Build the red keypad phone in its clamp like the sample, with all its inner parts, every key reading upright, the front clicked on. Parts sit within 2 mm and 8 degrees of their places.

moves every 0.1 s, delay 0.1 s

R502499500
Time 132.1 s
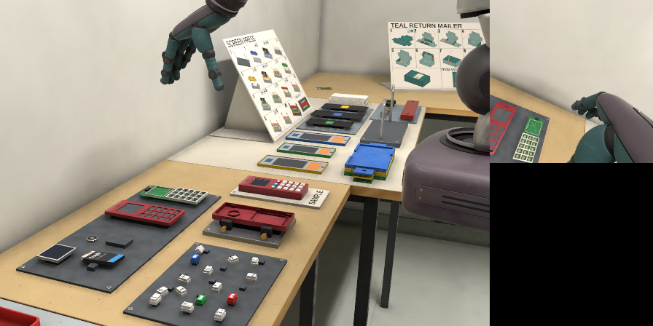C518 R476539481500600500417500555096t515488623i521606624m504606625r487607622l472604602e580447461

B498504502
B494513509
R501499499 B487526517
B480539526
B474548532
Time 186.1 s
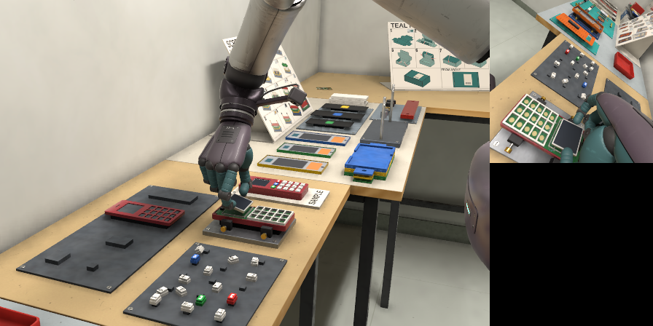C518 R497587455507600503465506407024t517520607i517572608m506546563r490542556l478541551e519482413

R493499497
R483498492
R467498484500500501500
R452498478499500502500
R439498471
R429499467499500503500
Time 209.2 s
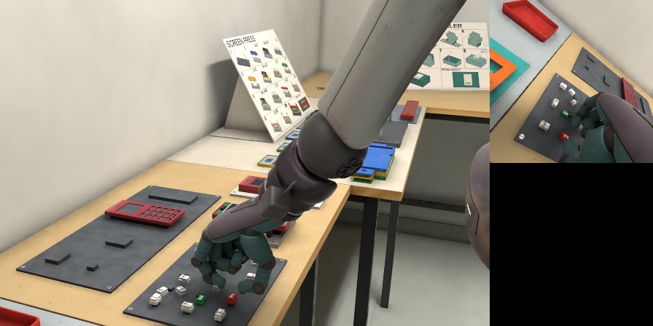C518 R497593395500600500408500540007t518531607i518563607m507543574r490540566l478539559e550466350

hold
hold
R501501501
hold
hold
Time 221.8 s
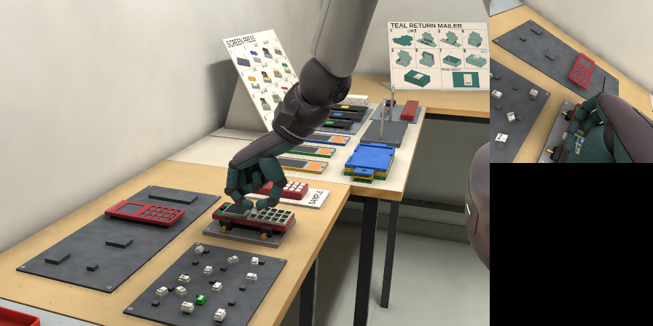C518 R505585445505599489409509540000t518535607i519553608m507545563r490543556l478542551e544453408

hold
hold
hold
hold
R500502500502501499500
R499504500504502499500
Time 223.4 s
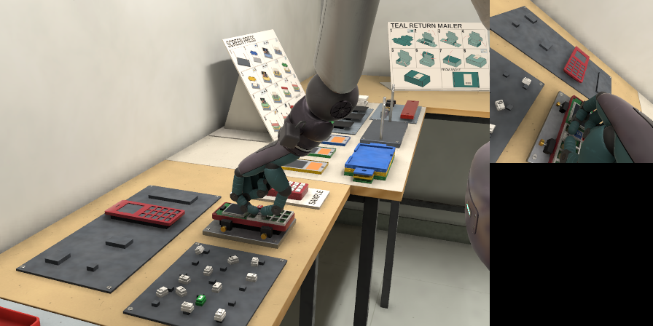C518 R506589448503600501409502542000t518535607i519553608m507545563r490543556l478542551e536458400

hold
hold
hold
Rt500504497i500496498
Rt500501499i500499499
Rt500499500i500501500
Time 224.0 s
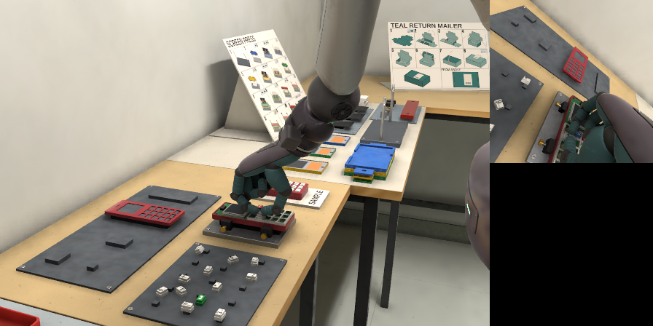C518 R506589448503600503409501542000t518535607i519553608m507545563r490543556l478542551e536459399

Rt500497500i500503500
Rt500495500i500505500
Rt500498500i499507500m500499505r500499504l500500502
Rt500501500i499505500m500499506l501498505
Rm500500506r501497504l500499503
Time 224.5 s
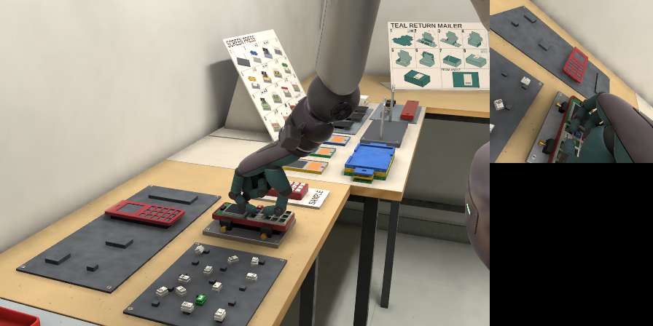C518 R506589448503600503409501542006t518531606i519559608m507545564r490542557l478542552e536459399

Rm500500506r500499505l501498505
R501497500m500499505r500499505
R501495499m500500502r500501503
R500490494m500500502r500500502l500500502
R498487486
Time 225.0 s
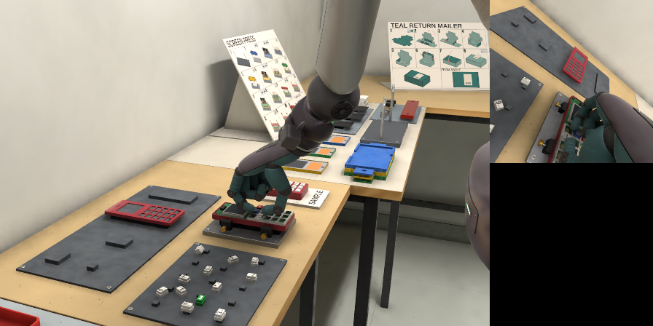C518 R506589448503600503409501542005t518533606i518561608m507544573r490540565l479539558e536458399

R494488468
R490492450499500501500
R487496433499499501500
R485498423e516500437
R484499417499499501500e520503431
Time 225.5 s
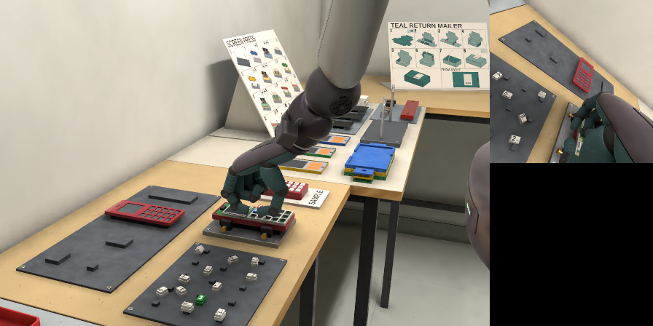C518 R503585436502600502409501542005t518533606i518561608m507544574r490540566l478539560e542454390

R483499415499499501500e525506429
R483500415499499501500e530508431
R484500417499499501500e532511435
R486504425498499501500e528515442
R489509436498499501500e521518451
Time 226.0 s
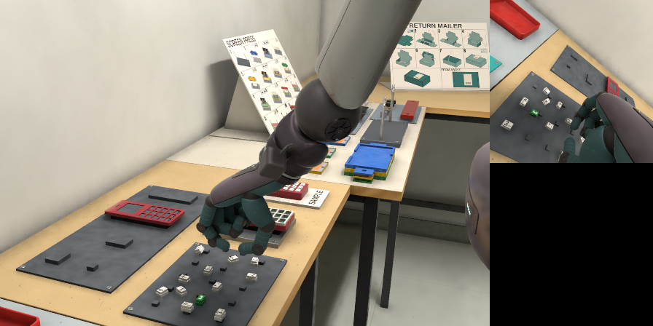C518 R497585404501600501409501541005t518533606i518561608m507544574r490540566l478539560e551456364

R492514457e508520464
R496517476e499519476
R499513490e495514487
R500508497e495508494
Re498503498
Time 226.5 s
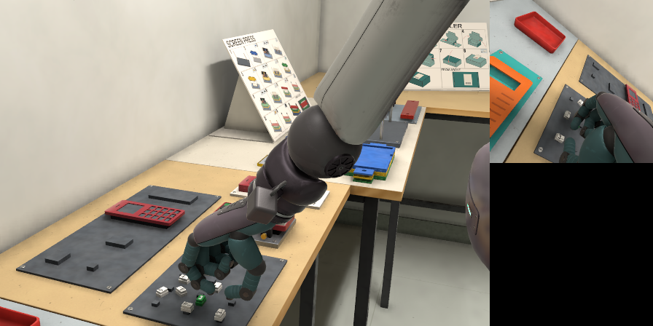C518 R494590387501600500408501540005t518533606i518561608m507544574r490540566l478539560e555463350

hold
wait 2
R501501500t500498500i500502500
R501502500500501500500
R501505500
R501506500501501501500
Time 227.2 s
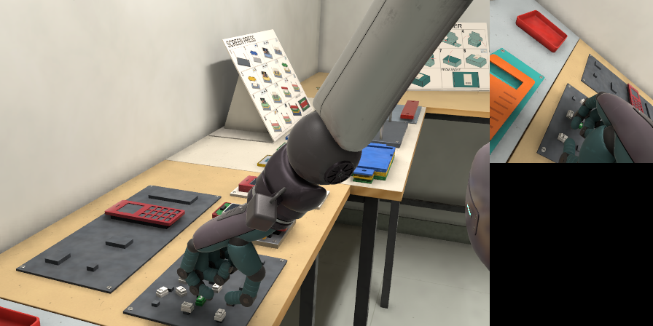C518 R494591387500600500408501540007t518532606i518563608m507544574r490540566l478539560e554464349

R501508500
R501508501
R501507501
R501506501
hold
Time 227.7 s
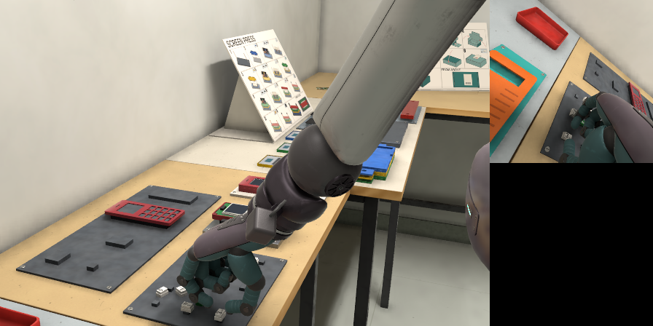C518 R493594387500600501409499541007t518531606i518563608m507544574r490540566l478539560e553467346

hold
hold
hold
Rt500505500i501494500
hold
Ri500494500
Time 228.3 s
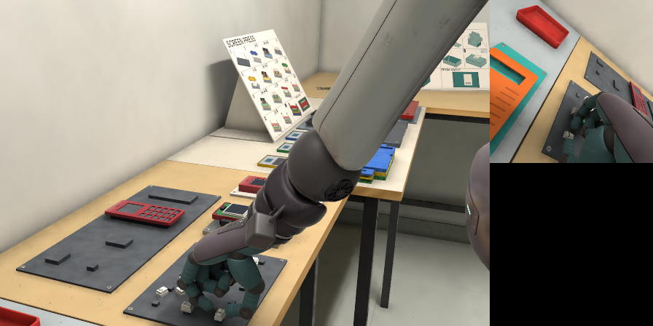C518 R493595386500600500409499541006t518532606i518562608m507544574r490540566l478539560e552468346

Ri500494500
Ri500494500
Rt500501500i501495499
Rt500500499i501498498
Rt501503497i501497497m500500497r500501498l501500498
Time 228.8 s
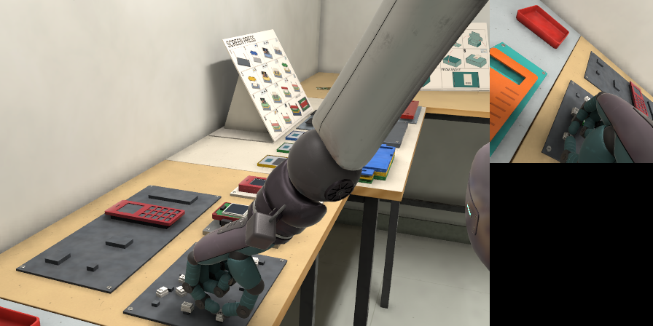C518 R493595386500600500409499541000t518535607i519554609m507544574r490540566l478539560e552468346

R501498501t500504497r500500497
R501490502499500500500t500506497i500495498m500500497r500500497l501500497
R502481505m500500497r500500497
R505473518498500499500m500500497r500500497l501500497
R509471534498500499500i501495497m500500497r500500497
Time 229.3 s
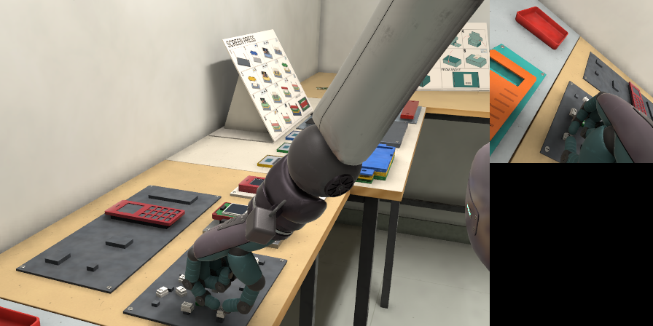C518 R493593387500600500409500541000t517535606i519554609m507544570r490540562l479539557e553466348

R514477555497500499500
R518485570497500499500m500500497r500501497l500500498
R520493579496500498500
R521497583496500498500m500500497r500501498l500501498
R522498584496500498500e484488590
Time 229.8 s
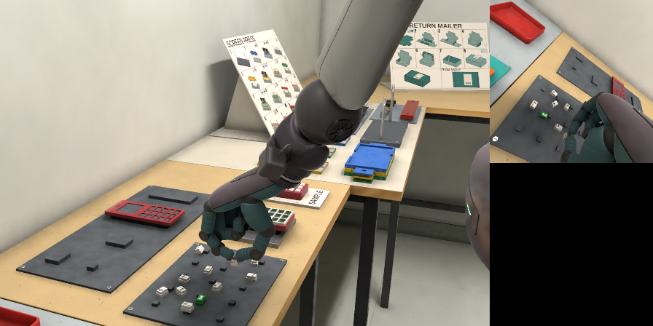C518 R498585406501600497409503541000t517535606i519554609m507544566r490541558l479539553e549454370

R523499585496500499500t501505498m500501498r499501499l500501499e492493588
R523499584496500499500e499496584
R523499583496500499500e504500579
R521499576496500499500r500501499l500501499
R518500565497500499500
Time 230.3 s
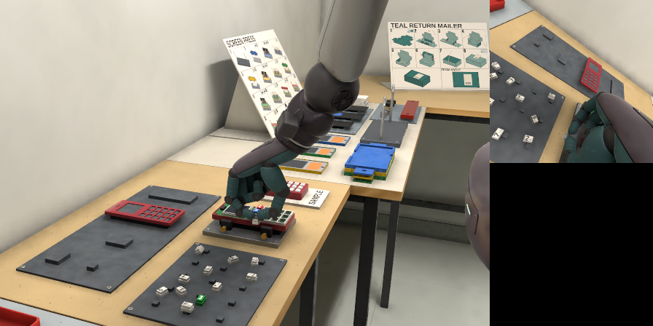C518 R505585437504600492409507541000t517535606i519553609m507545563r490542557l479541552e545451403

R514503547
R510505529499500499500
R506505515
hold
hold
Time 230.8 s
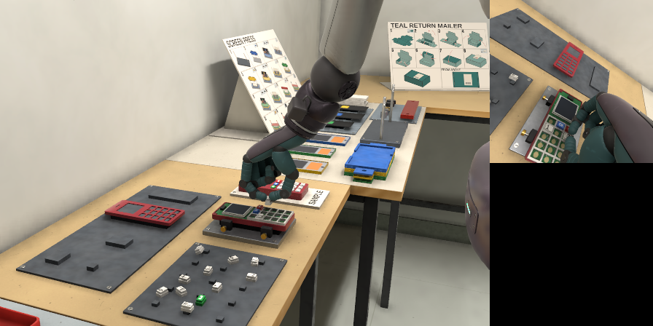C518 R510586455505599489409509540000t517535606i519553609m507545563r490542556l478542551e546453419

hold
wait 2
R499502500500500501500
R498505500
R498507500
R498506500
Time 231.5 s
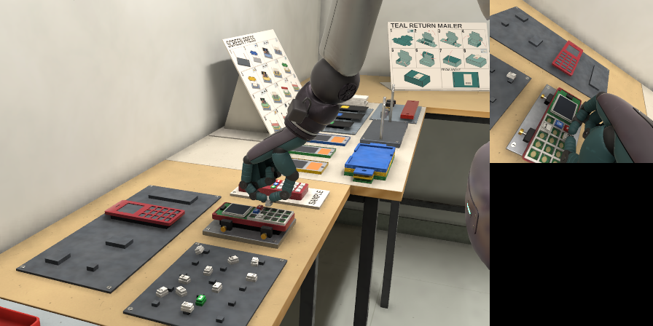C518 R510587456505599489409509540000t517535607i519553609m507545563r490542556l478542551e545454419

R499504501
R499503502501500501500
R500502500504500504500
R502502499508500507500
R502501498508500507500
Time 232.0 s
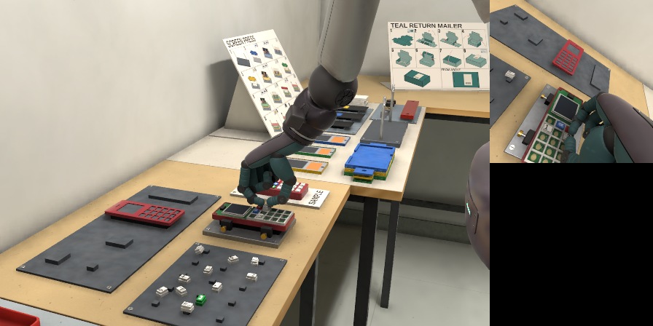C518 R509589456504599490409507540000t518535607i519553608m507545563r490542556l478542551e543456419

hold
hold
hold
R502500501501500500500
hold
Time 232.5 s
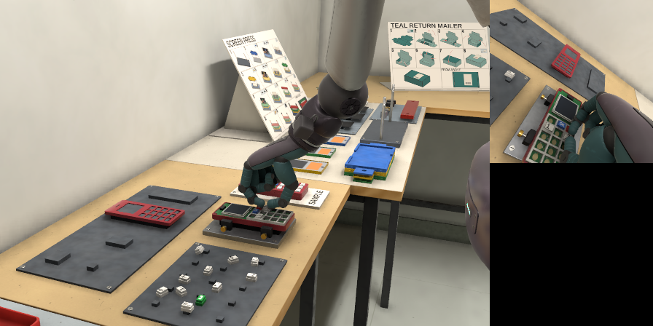C518 R509590456497600496409499540000t518535607i519553608m507545563r490542556l478542551e539458416

hold
R501500500
Rt502506497i501496498r500501500
hold
Rt500502499i500498499
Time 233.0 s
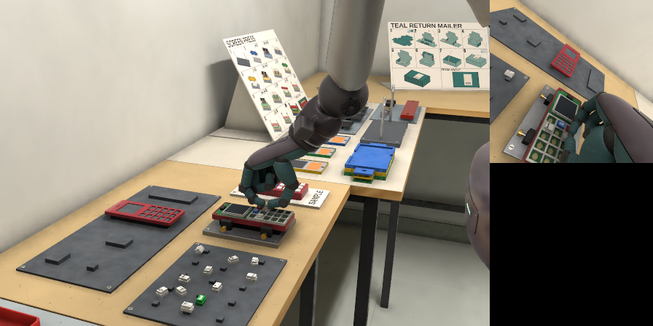C518 R509590456498600497409499541000t518535607i519553608m507545563r490543556l478542551e539458416

Rt499499500i499500500r500499500
Rt499497500i499503500
Rt500495500i500505500
Rt500497500i499505500
Rt501500500
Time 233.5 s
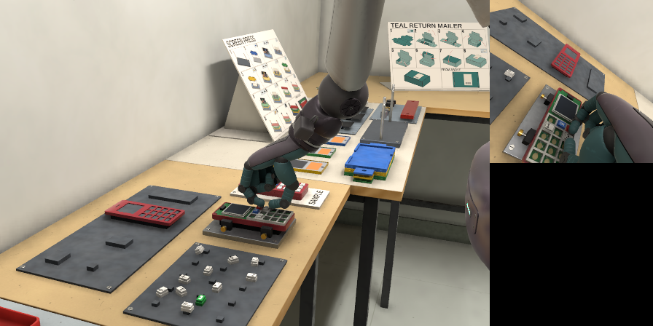C518 R509590456498600497409499541003t517532607i519555608m507545563r490542556l478542551e539458416

Rt500501500
R501499500t500501500i500501500
R501497500
R501495500
R500491496i500503500m500499504r500499502l500499501
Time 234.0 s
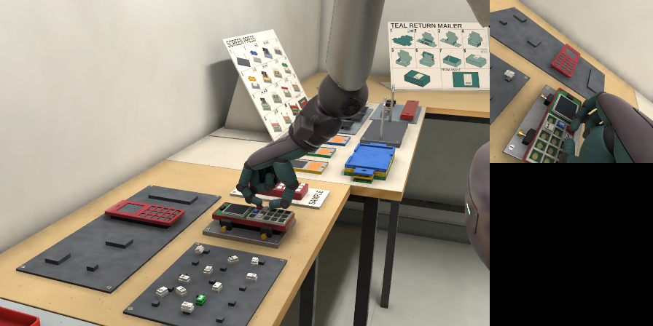C518 R509589456498600497409499541005t518532607i518559608m507545563r490542556l478542551e539458416

R497487491t500501500i500502500m500498507r500499506l501498505
R491488477m499498508r500500505l500499504
R485491461m499500506r500499503l500499503
R479496445501499499500m500501504r500500502l500500502
R474498434m500500502r500500502
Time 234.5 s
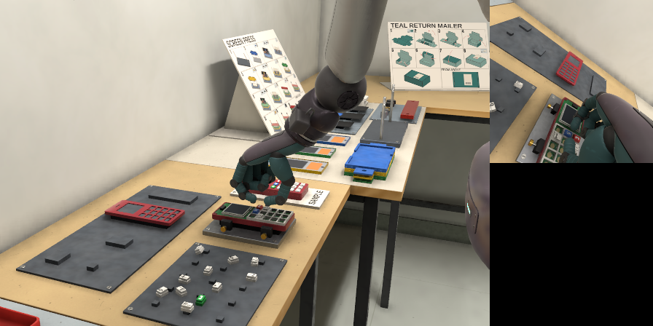C518 R506586449498600497409499541004t518533607i518561608m506543572r490541562l478540556e543454411

R472499427m500500501r500500502l501500502e499500435
R471499423m500500501r500500502
R471499422501500499500r500500502l500500502
R470499422
R470499423501499499500r500499501
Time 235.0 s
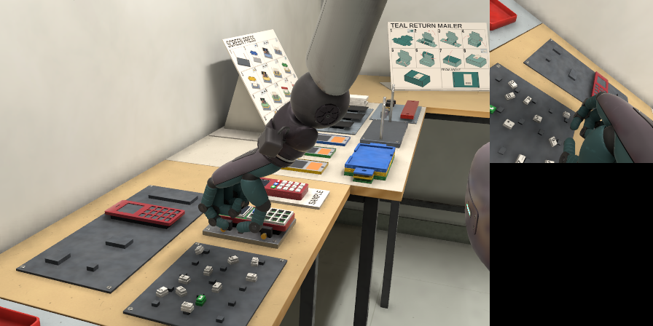C518 R495586421499600498408500540004t518533607i518561608m506543574r490541565l478539558e543454388

R471499423
R474503431501499500500
R478508441
R485512459
R492515476
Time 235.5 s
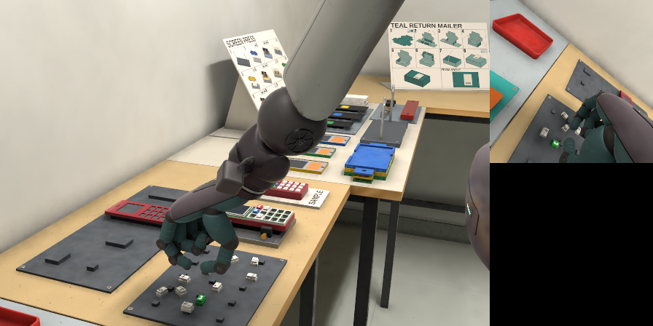C518 R485587395500600500408500539004t518533607i518561608m506543574r490540566l478540559e548458364

R497513490
hold
hold
hold
hold
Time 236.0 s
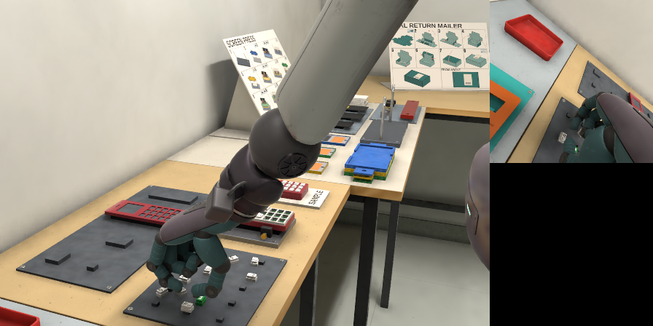C518 R483591391500600500408500539004t518533607i518561608m506543574r490540566l478540559e547463357

R501501500t499496500i499504500
R501502500500501500500
R500504499t500497500
R500506499
R500508500
R501509500
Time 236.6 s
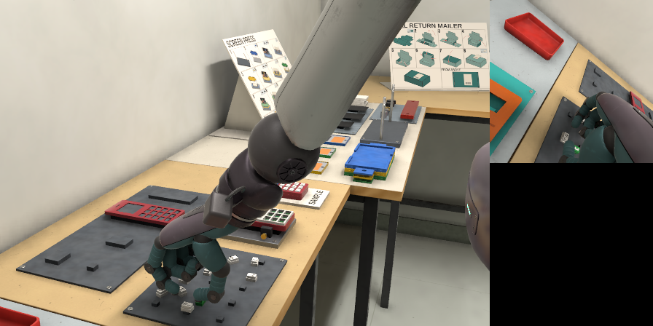C518 R483592390500600500408500540010t518529607i517565608m506543574r490540566l478540559e546464357

R501507501
R501505500
hold
R501501500
hold
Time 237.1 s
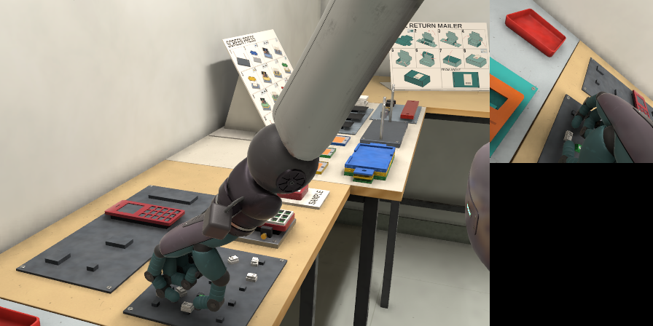C518 R483595390500600500408500540010t518529607i517565608m506543574r490540566l478540559e544467356

hold
Rt500505500i501495500
hold
Ri501495500
Ri500495500
Rt500501500i500495500
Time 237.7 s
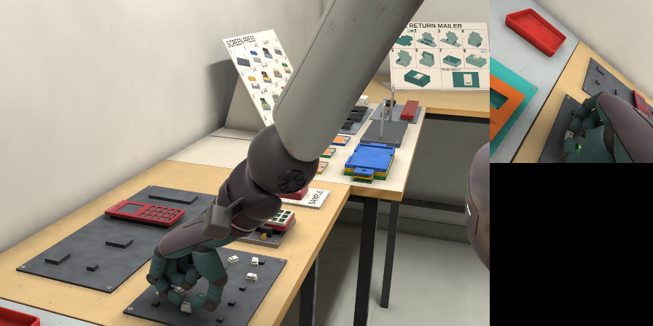C518 R483595390500600500408500540003t518534607i519559608m506543574r490540566l478540559e544467356

Rt500502500i500495500
Rt500499499i500499499
Rt501502497i501497497m500500498r500500499l501500499
Rt501504497i501496497m500500497r500500497l501500497
Rm500500497
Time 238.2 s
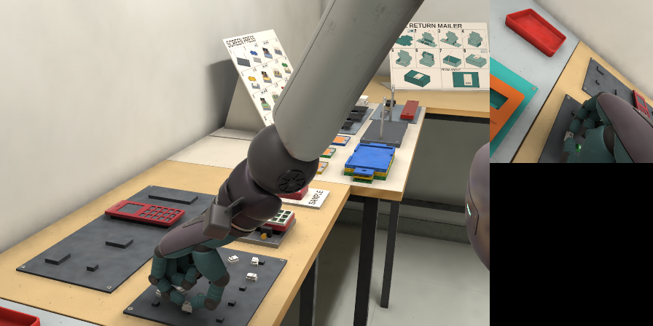C518 R483595390500600500408500540002t518533606i519557608m506544573r490540565l479540558e544467356

R501495501500499500500t500505498i501495498m500500497r500500497l501500498
R502487501500496500500m500500497r500500497l500500498
R505479507500490499500m500500497l500500498
R511473517499482499500m500500497r500500497l500500498
R517474530498475499500e502461579
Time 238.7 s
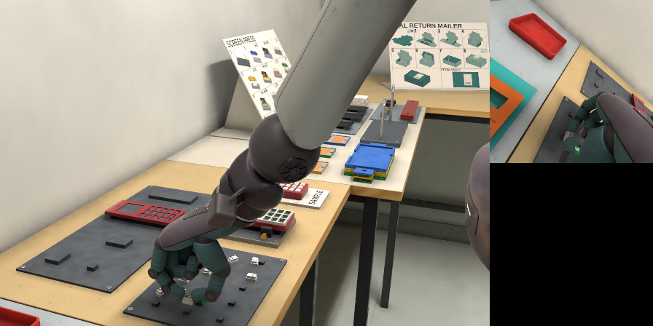C518 R483591391500600500406500535001t518534607i519556608m507544568r490540560l479540554e545464358

R523479542498470499500m500500497r500501497l500501498e500466591
R528486548497466499500e500475595
R531492552497464498500m500500497l500501498e502483596
R533496554497462498500m500501498r499501499
R535498557497460498500
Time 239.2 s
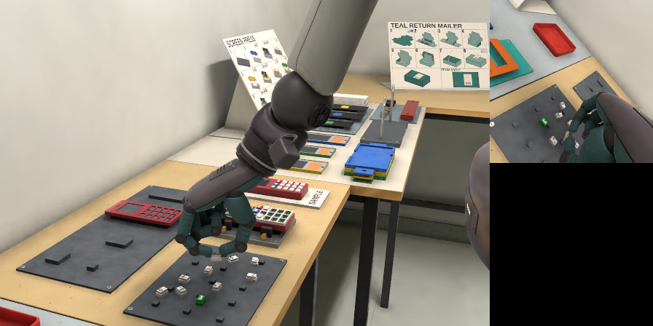C518 R492585407503600499400503495001t518534607i519556608m507544564r491541557l479541552e545452390

R537499559498457497500
R540500562498456496500r500502499l500501500
R542501564498455495500
R543502565499456495500
R542501564499457495500
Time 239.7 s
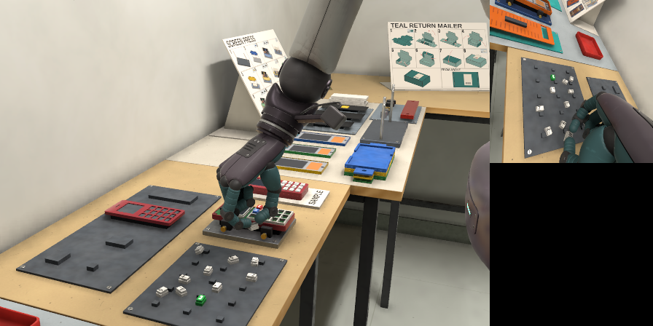C518 R504585429506600499418505443002t518534607i519556608m507545563r490543556l478542551e545453415

R538501559500460495500
R533501551500463495500
R525503538500471496500
R517505525500480497500
R509505514500489498500
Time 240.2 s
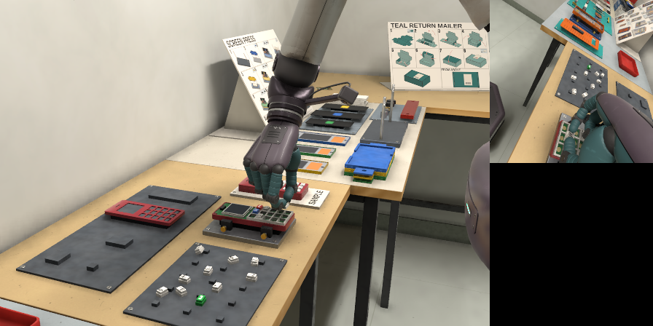C518 R517585449510599503454508411002t518534607i519556608m507545563r490543556l478542551e541460426

hold
R502502502
R501501501501499500500
R501500500
hold
